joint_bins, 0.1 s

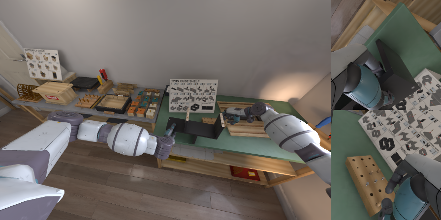R joints 51 48 -44 74 84 -53 -41, 759 -369 75, 3 4 -100, 70 71 5, 3, tips 24 41 133, 26 76 136, 9 54 92. L joints 68 40 -103 121 -5 -69 -89, 597 32 124, 97 -26 0, 0 -1 100, 10, tips 22 -40 154, 30 -70 155, 6 -70 155. Torso joints 552. Base. Camera 131 14 755, 70 12 -71, 17 -99 0

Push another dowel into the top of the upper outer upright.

130 129 125 127 130 130 128 7 128 128 128 128 128 128 128 128 128 128 128 128 128 128 128 128 0 128 128 128 128 128 128 128 128 128 128 128 128 128
